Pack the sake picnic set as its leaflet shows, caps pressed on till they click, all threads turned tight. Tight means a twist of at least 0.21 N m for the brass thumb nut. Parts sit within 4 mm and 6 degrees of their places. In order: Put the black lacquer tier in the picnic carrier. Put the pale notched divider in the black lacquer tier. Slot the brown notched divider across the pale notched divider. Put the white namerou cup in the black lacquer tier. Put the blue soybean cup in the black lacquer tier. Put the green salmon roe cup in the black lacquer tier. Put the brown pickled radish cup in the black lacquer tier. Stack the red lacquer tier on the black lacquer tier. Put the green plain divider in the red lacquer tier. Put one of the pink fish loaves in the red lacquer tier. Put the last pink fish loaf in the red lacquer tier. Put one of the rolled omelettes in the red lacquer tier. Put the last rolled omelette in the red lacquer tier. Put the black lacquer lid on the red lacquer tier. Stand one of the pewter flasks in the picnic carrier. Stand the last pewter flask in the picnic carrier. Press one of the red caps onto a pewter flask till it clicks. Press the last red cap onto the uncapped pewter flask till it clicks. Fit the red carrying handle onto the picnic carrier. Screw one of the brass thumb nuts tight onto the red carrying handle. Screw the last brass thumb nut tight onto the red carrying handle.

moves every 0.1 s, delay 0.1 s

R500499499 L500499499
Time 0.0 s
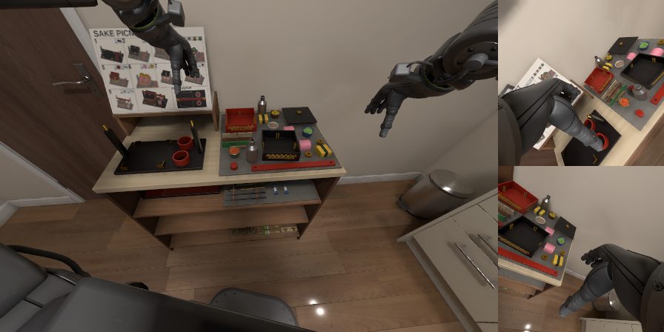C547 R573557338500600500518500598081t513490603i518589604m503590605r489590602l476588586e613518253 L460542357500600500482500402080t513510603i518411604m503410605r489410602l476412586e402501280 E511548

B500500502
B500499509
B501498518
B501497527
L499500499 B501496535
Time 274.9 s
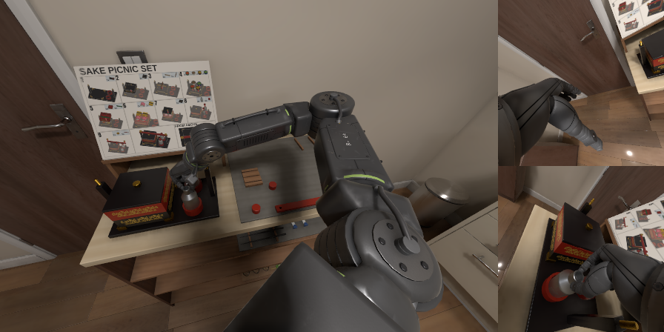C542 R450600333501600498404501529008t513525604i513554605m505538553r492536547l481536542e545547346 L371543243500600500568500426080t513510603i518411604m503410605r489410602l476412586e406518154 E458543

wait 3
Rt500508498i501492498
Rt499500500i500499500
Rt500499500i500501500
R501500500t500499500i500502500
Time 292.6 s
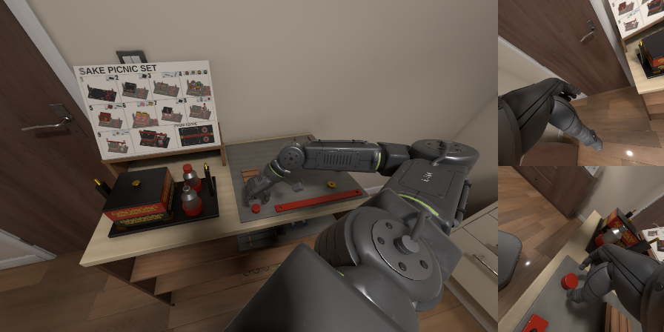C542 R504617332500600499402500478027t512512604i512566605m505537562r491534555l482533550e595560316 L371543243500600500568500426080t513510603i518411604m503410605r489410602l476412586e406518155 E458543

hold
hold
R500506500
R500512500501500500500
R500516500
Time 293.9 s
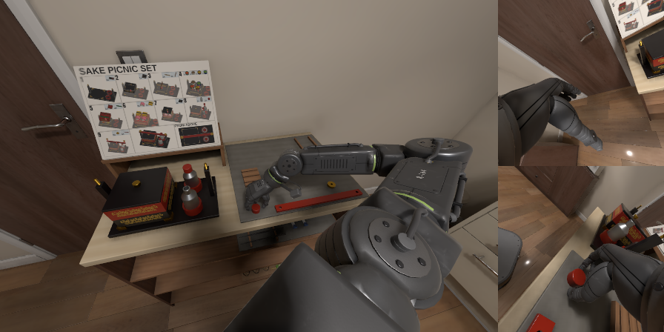C542 R504623332501600500402501478022t513515605i512563605m505537562r491534555l482533550e594560318 L371543243500600500568500426080t513510603i518411604m503410605r489410602l476412586e406518155 E458543

Rt500504500i500495500
Rt500504500i500495500
Rt500504500i500495500
Rt500501500i500499500
Rt500505499i501495499m500500499l500500499
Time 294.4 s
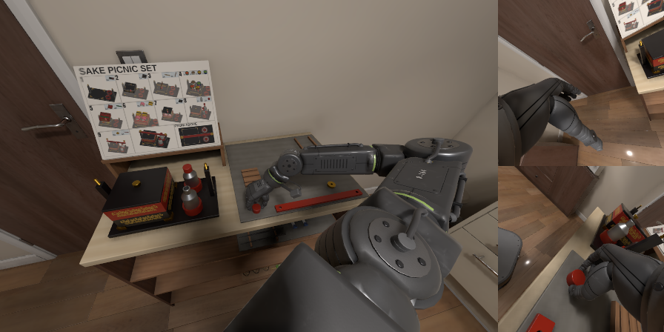C542 R504623332501600500402501478016t513519605i512558606m506537562r491534555l482533550e594560318 L371543243500600500568500426080t513510603i518411604m503410605r489410602l476412586e406518155 E458543

Rt501510497i502490497m500500497r500500498l501500498
R499498500t501512497i502488497
R493485500500501500500m500500497r500500497l501500498
R483471500500503500500t501512497i501488497m500500497l501500498
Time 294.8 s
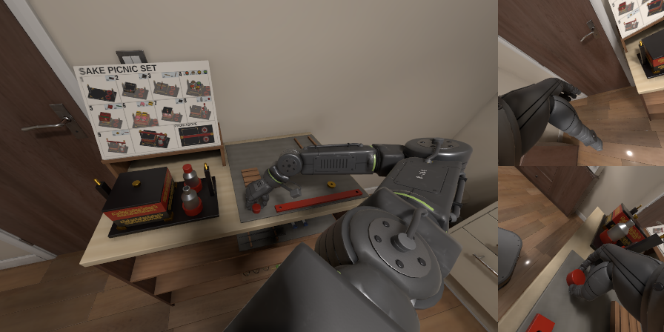C542 R504622332501600500402501478014t513520604i513557605m506537560r492534554l483533548e594560318 L371543243500600500568500426080t513510603i518411604m503410605r489410602l476412586e406518155 E458543

R468461500500506500500r500500498
R455459499500509500500m500500497r500500498l500500498
R446459497500512501500
R442460495500514501500m500500498r500500498l500500498
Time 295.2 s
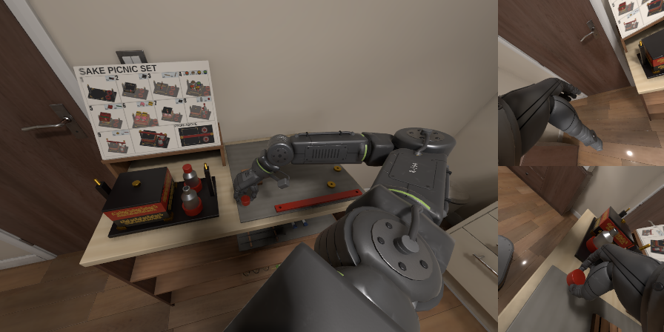C542 R492610332501600500401501485014t513521604i513557605m506537556r492533551l483533546e589558324 L371543243500600500568500426080t513510603i518411604m503410605r489410602l476412586e406518155 E458543

R442459493500516501500m500500498r500500498e450475536
R442459491500519501500e445473534
R442462495501521501500e439468529
R441467499500522501500m500501498r500501499l500501499
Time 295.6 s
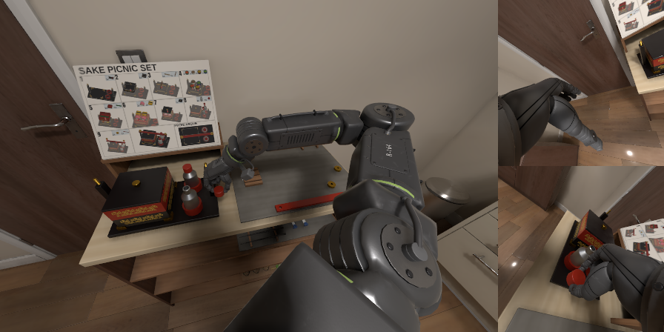C542 R473596330501600500400501505014t513521604i513557605m506537554r492533549l482533545e572551337 L371543243500600500568500426080t513510603i518411604m503410605r489410602l476412586e406518155 E458543

R443477505500520501500
R449487509500517501500
R464502508
R480512505r500501499l500501499
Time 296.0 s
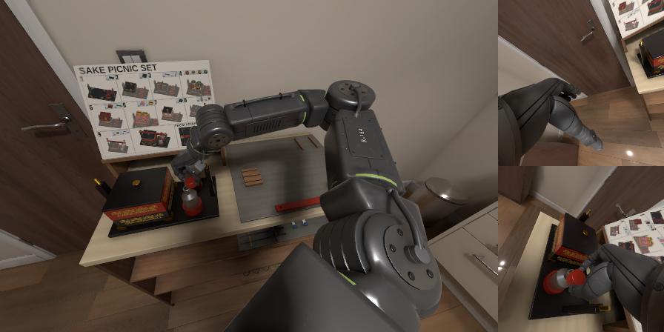C542 R454589332501600500404501527014t513521604i512557605m506538552r492534549l482534544e552541344 L371543243500600500568500426080t513510603i518411604m503410605r489410602l476412586e406518155 E458543

R493513502
R499508501
hold
R501501500r499501499l500501500
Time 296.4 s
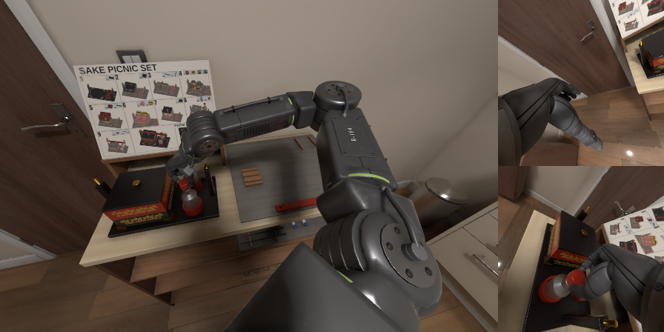C542 R450593333500600500404500529014t513521604i512557605m506538552r492535548l482535543e546542345 L371543243500600500568500426080t513510603i518411604m503410605r489410602l476412586e406518155 E458543

hold
R501500500500501500500
hold
hold
